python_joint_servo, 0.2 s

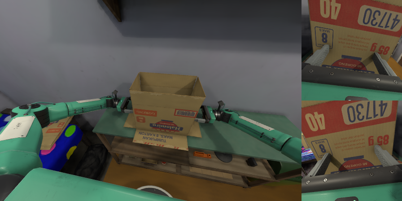R joints 60 51 -85 79 -4 62 -112, 613 -186 943, 0 100 0, 100 0 -3, 110. L joints 68 52 -96 79 5 64 -119, 613 198 942, 0 -100 1, -100 0 2, 110. Torso joints 652. Base. Camera 138 14 1449, 73 12 -68, 17 -99 0
right.servo_j([1.055, 0.893, -1.478, 1.382, -0.069, 1.088, -1.958])
right.gripper.move(0.110)
left.servo_j([1.178, 0.907, -1.682, 1.372, 0.086, 1.109, -2.071])
left.gripper.move(0.110)
torso.move(0.652)
base.move(0.000, 0.000, 0.000)

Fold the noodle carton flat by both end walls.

right.servo_j([1.122, 0.911, -1.504, 1.430, -0.052, 1.057, -1.771])
left.servo_j([1.260, 0.923, -1.726, 1.422, 0.116, 1.078, -1.899])
